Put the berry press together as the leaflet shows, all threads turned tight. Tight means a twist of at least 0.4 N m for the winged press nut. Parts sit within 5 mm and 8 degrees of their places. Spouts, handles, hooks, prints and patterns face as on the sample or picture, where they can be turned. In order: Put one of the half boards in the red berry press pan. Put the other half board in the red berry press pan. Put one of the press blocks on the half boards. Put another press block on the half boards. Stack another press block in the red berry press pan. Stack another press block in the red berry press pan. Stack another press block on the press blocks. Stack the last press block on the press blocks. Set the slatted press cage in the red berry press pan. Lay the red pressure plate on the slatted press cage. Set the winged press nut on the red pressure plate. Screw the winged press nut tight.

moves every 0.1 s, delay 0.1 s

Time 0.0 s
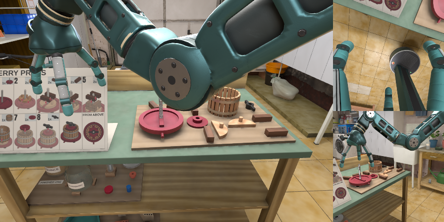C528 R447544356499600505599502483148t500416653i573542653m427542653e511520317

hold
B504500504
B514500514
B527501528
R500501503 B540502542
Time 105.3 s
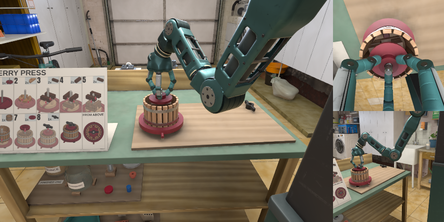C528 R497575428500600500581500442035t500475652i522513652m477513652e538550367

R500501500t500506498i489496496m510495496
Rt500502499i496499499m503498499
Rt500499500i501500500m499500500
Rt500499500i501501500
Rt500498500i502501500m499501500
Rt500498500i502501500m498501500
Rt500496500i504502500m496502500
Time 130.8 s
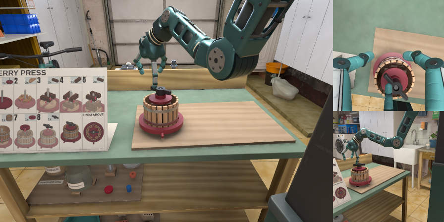C528 R487560443492594534596516478081t500460653i535520652m443533653e540526364

R510503491494482494500t500507498i491495498m514492500
R507503491494482495500t500509498i489494497m513492500
R506503491494483496500t500509498i489494497m512493499
R504502490494483496500t500499502i501501502m500500499
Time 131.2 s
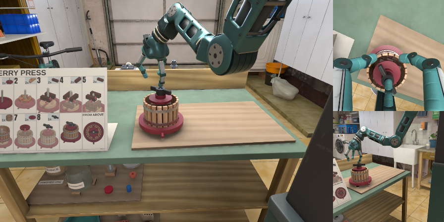C528 R491562439492597524600508503058t500467650i526515650m457525653e540524368

R504503490494484496500t500498502m502499500
R504502491494484496500t500498502m505497500
R505503491494484496500m510494500
R505502491494484496500m510494500
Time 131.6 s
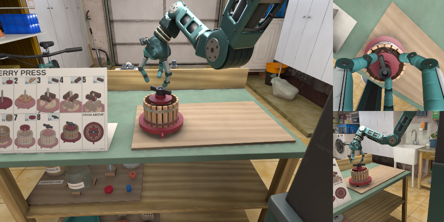C528 R493563435493599514596503527058t500466652i529517653m462522652e539522373

R505502491494484496500t500502500i497499499m502499500
R504502491495484496500t500506498i492495497m505497498
R503502493496488497500t500499500i501500500m504498500
R501501497498494499500t500498500
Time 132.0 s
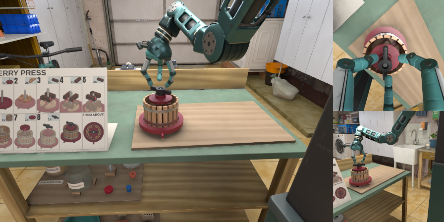C528 R495564431496600506588500548048t500469651i525514651m468518651e538520376

hold
hold
R501500499499500499500
R502501497498495498500
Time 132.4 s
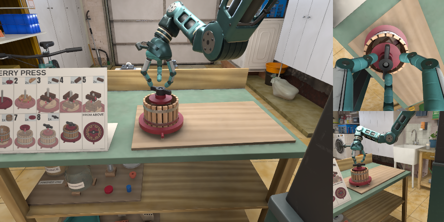C528 R495564431497600505587500550052t500466652i530517653m470517652e538519377

R502502494497489497500
R502501494497490498500
R502501496497493499500
hold
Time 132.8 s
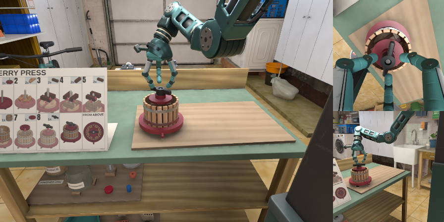C528 R496565428500600500579500561052t500466652i530517653m470517652e536518379

hold
hold
R500500500500503499500
R500500500500506499500
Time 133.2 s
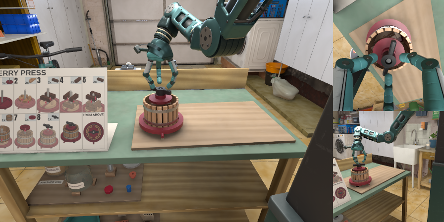C528 R497565428500600500580500560052t500466652i530517653m470517652e536518379

R500500500500510500500
R500501500500514500500
R500501500500517500500
R500501500501518500500
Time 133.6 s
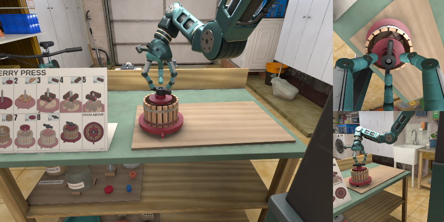C528 R496565428501600499590500543052t500466652i530517653m470517652e538520376

R500502500501518500500
R500501500500518500500
R500501500500518500500
R500501500500518500500
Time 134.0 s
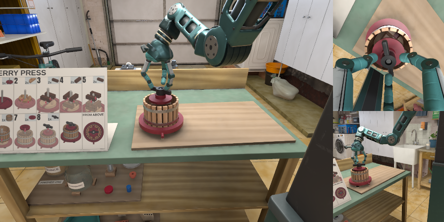C528 R496566428501600500599500517052t500466652i530517653m470517652e539522372

R500503500500517500500
R500504500501515500500
R500507500501510500500
R500510499500506500500t500502500i497499500m502499500
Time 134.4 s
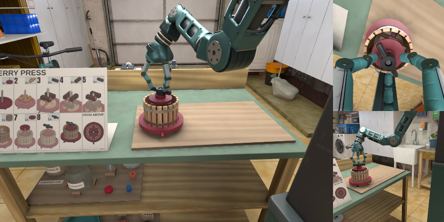C528 R497568428500600500600500495052t500466652i530517653m470517652e540524369

R500509500500503500500t500508500i493496500m507496500
R500507500t500511500i489494500m510494500
R500504500t500511500i489494500m510494500
Rt500506500i495497500m505497500
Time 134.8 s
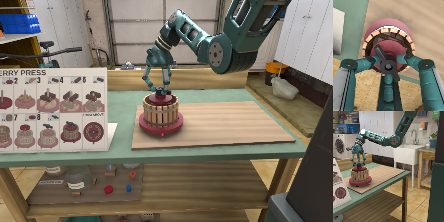C528 R497571428500600500600500492034t500475652i522513653m477513653e541525368

Rt500504498i493496496m508496496
Rt500510494i485491491m515491491
Rt500513493i481489489m518490489
Rt500512494i482490490m517491491
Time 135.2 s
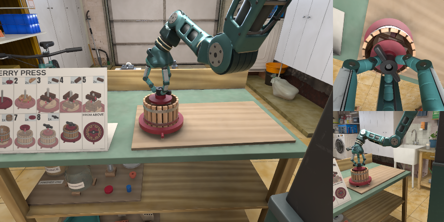C528 R496571428501600500600499492030t500477651i521512652m479512651e541525368

R500499500500501500500t500513495i481489490m518490491
R500500500500505500500m518490492
R500501500500510500500
R501502500500514500500t500515494i478487488m520489490
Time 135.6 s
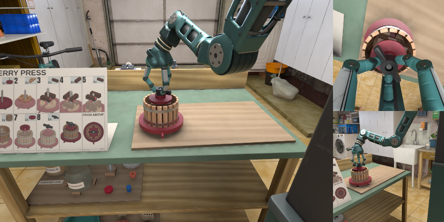C528 R496571428501600500599499485029t500478651i521512652m480511651e541525367

R500503501500517500500t500517492i475486486m522488488
R500503501500515500500t500519491i473484484m524487486
R500503501500510500500m524487486
R500503501500508500500m523487487
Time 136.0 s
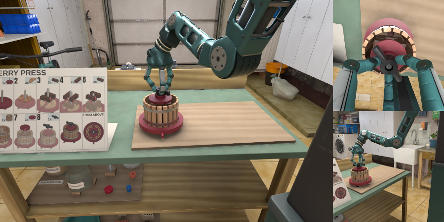C528 R496571428500600500594500467029t500478651i521512652m481511651e541526364

R500501501500498500500m523488487
hold
hold
hold
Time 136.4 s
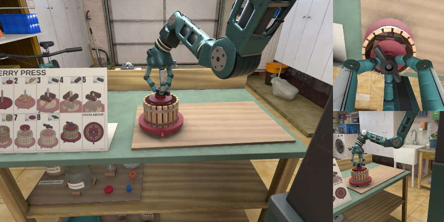C528 R496571428500600500595500470029t500478651i521512652m481511651e541526364

R500501501
R500501501500502500500
R500502501500504500500i474484484m523488487
R500502501500506500500i474484484m523488487
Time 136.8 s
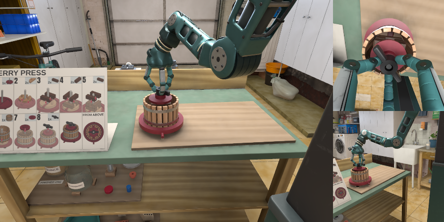C528 R496571428500600500595500467029t500478651i521512652m481511651e541526364

R500503501500507500500i474484484m523488487
R500503501500507500500i473483484m523489487
R500503502500507500500i473483484m523489488
R499503502499506500500i473483484m523489488
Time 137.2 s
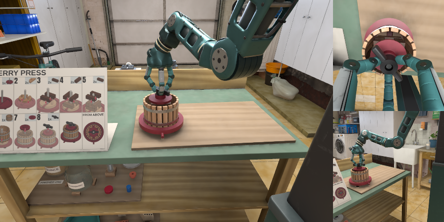C528 R496571428500600500592500460029t500478651i521512652m482511651e541527363

Ri473483484m523489488
R500501501500499500500i473483484m523489488
Ri473483483m523489487
Ri473483483m523489487
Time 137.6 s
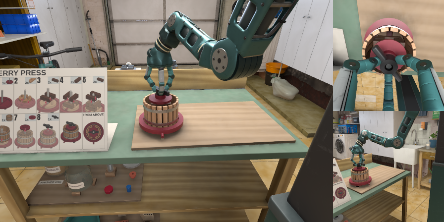C528 R497571428500600500593500462029t500478651i521512652m482511651e541527363

Ri473483483m523489487
Ri474482483m523490487
Rt500511495i485490492m513494494
Rt500501500i498499500m501499500
Rt500499500i501500500m499500500
Rt500499500i501501500m499501500
Rt500498500i501501500m499501500
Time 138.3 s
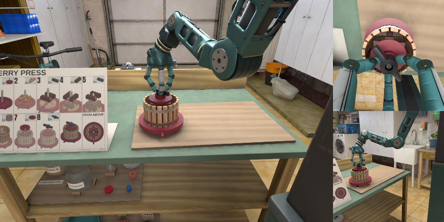C528 R496571428500600500592500461033t500476652i523513652m480512652e541527363

Rt500497500i501501500m498501500
Rt500490500i506504499m491505500
Rt500487501i508504500
Rt500487501i505503500m493504501
Rt500496501
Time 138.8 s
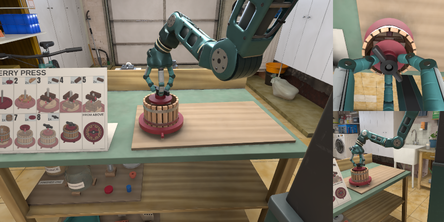C528 R496571428500600500592500460050t500466652i529517652m473516652e541527363

R499498500t500501500
R500495500t500503500
R501490499501499500500
R505485498502498500500
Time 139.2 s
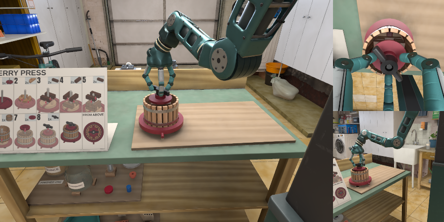C528 R496570428500600500592500460052t500465652i530517652m471517653e541527363

R511481496504498501500
R519480494508498502500
R528479491511499503500
R535479488514500503500
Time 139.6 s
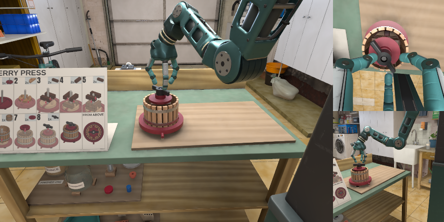C528 R503562427497599510593506464052t500465652i530517652m471517653e547530356

R538480488516500503500
R538481488516500503500
R537481488515500503500
R534483489514500503500
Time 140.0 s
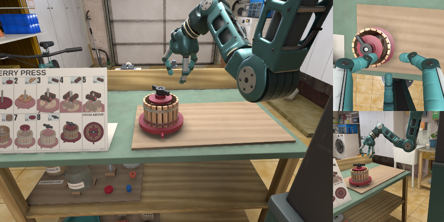C528 R519552422491594533592520467052t500465652i530517652m471517653e555533339

R528486492512500503500
R520490494509500502500
R512494497505500500500
R505498499
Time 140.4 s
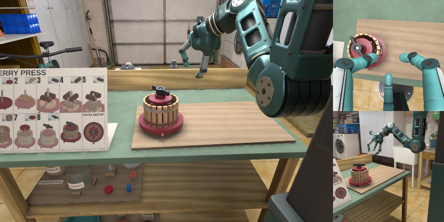C528 R530546419487587548591530471052t500465652i530517652m471517653e556533329

hold
hold
hold
hold
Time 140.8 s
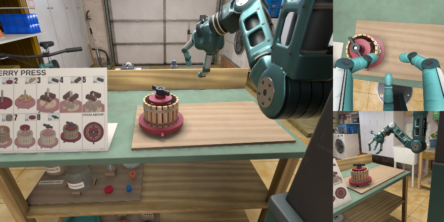C528 R531546420487587548591529471052t500465652i530517652m471517653e556533329

hold
hold
hold
hold
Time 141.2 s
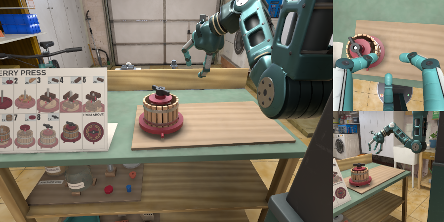C528 R531546419487587548591529471052t500465652i530517652m471517653e556533329

hold
hold
hold
hold
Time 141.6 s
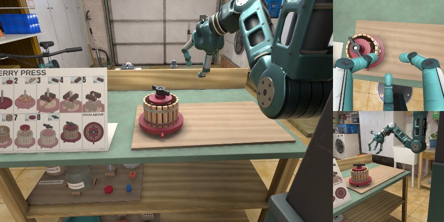C528 R531546419487587548591529471052t500465652i530517652m471517653e556533329

done
